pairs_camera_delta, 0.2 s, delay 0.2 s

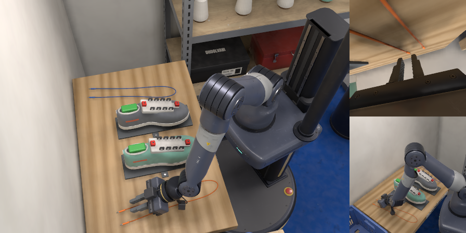R -135 296 1257, -81 41 41, 13 82 -56, 20. Base. Camera 1239, 0 -56 -83

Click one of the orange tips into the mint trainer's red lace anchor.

position x=-3 y=-1 z=+1 rotation rx=-0.1 ry=-0.3 rz=-0.1 | base forward=+0 left=+0 turn_left=+0.0
